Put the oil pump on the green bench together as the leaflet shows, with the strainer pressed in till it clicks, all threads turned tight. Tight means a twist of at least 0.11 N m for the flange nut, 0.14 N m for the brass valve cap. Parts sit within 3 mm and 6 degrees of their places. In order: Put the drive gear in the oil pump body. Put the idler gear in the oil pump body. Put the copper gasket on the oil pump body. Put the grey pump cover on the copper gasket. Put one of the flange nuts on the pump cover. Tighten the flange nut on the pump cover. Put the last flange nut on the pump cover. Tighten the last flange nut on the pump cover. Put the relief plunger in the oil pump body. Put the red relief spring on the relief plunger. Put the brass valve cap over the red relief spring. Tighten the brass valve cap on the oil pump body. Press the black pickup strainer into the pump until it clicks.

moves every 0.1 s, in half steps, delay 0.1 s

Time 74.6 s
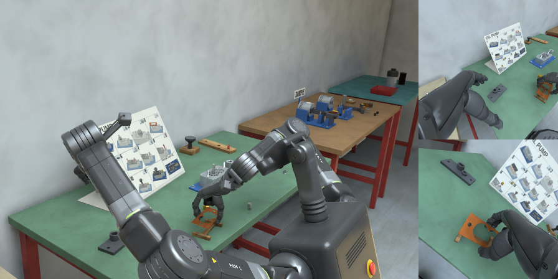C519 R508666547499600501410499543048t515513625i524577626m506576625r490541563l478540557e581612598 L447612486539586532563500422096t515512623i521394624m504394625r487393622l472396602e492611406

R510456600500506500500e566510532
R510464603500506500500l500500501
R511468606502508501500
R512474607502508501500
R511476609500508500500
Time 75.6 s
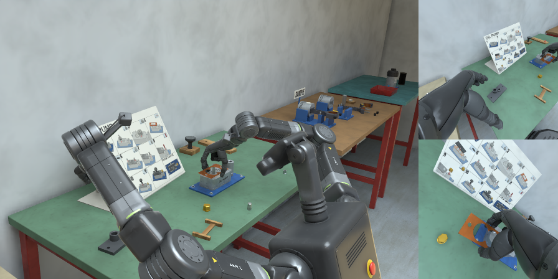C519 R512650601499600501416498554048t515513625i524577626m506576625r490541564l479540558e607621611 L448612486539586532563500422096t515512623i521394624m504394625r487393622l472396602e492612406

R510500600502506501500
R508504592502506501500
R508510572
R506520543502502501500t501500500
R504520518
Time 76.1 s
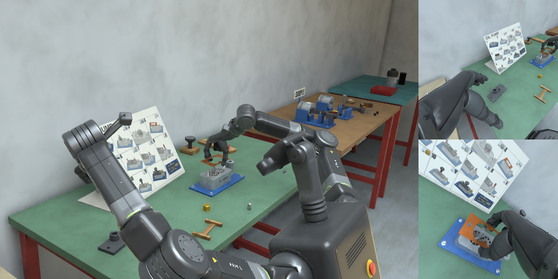C519 R514651625499600501419499558048t515513625i524577626m506576625r490541564l479540558e611626614 L448612486539587531563500422096t515512623i521394624m504394625r487393622l472396602e492612406

R502510504e504502501
Rt500501500r500499501e500492497
hold
hold
hold
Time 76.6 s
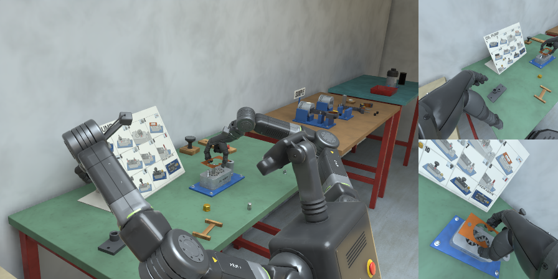C519 R514653628498600502419498559048t515513625i524577626m506576625r490540565l479540558e612627614 L448612486539586532563500422096t515512623i521394624m504394625r487393622l472396602e492612405

R503498500
hold
R504498498502502497500
R505500496507504493500
R505504496510504493500
R505508496507504493500
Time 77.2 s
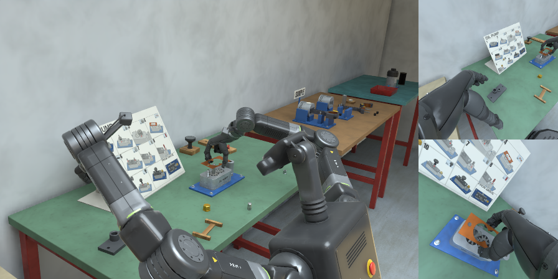C519 R515654628501600504420498560048t515513625i524577626m506576625r490540565l479540558e611626614 L448612486539586531563500422096t515512623i521394624m504394625r487393622l472396602e492612406

R504514498
R503520500501502498500t499501500
R503524500
R503520500
R503512500
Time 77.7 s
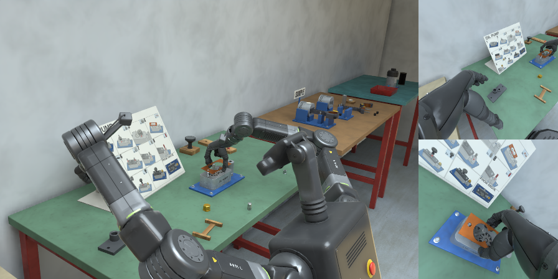C519 R515658627504600507421499561048t515513625i524577626m506576625r490540565l479540558e611627614 L448612486539586531563500422096t515512623i521394624m504394625r487393622l472396602e492612406

hold
hold
R501498498500498500500
Rt500501500
Rt500499500i500501500m500501500
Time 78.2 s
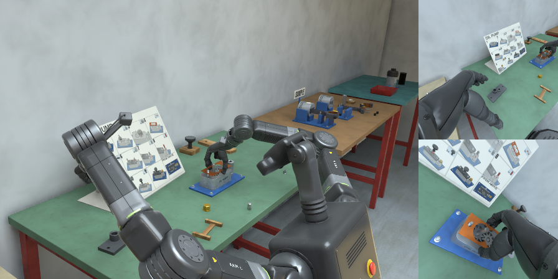C519 R515660627504600507421499561048t515513625i524577626m506576625r490540565l479540558e611628614 L448612486539586531563500422096t515512623i521394624m504394625r487393622l472396602e492612406

R502494501500502500500t500498500i500502500m500502500
R502478501t500497500i500503500m500503500
R503460500t500496500i500504500m500504500
R502450497t500494500i500507500m500508500
R501452498i500508500m500508500r500500501l500500501
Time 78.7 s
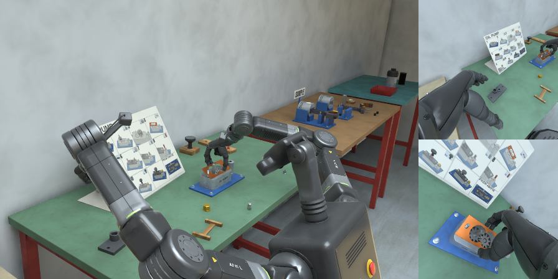C519 R515655628504600507421499562055t514510625i524580626m506580625r490540565l479540558e610627614 L448612486539586531563500422096t515512623i521394624m504394625r487393622l472396602e492612406

R501468498t501498500
hold
hold
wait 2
Li501500500r500508501l500501501
Li502500500m501500500r500538496l502520507
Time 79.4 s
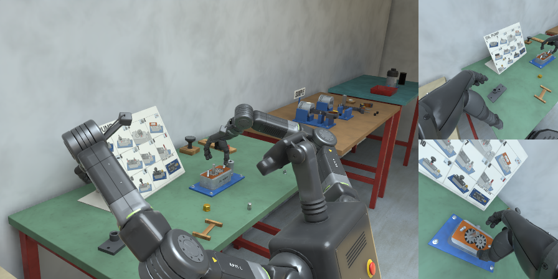C519 R515650627504600507421499561065t515507625i524587626m506587625r490540566l478540559e609625613 L448612486539586531563500422096t515512623i521394624m504394625r487393622l472396602e492612406

Lm502500500r502563471l505552498
Li502500500r502554450l507563471
Lr502527451l505542452
Lr501505472
Ll500500482
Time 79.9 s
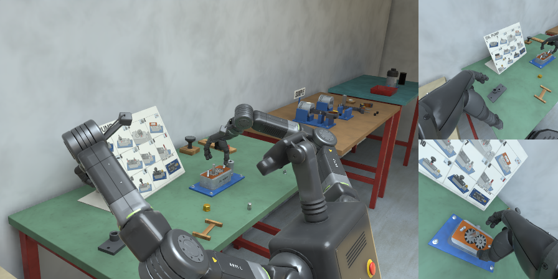C519 R515650627504600507421499561065t515507625i524587626m506587625r490540566l478540559e609625613 L448612486539586531563500422096t515512623i524395624m506394625r489460576l479462579e492612406

hold
L503504507498498503500t500495501i500509501m500506500r500500499l501500498
L502518518494492508500t500489501i500514501m500511500r500500499
L502536536489486512500t500489501i500514500m500512500
L498552550484480516500t500489500i500504500m500511500
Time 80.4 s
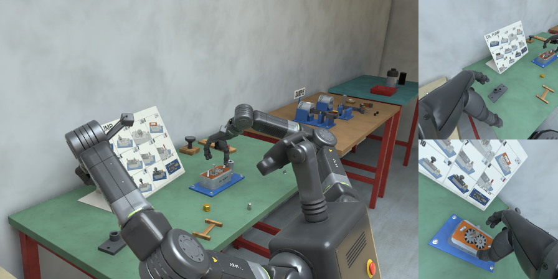C519 R515650627504600507421499561065t515507625i524587626m506587625r490540566l478540559e609625613 L447614488536588531565500424091t515507624i524403626m506399625r490460567l479461560e492611405

L497568562480478518500t500494500i500503500m500505500
L496576564479476519500t500498500m501500500
L498582565479476519500t500491501i500507500m500504500r500500499l500499499
L497586562479476519500t500498500i500501500m500502500r500499500
L497590562478478517500t500492500i500502500m500504500r500500499l500500499
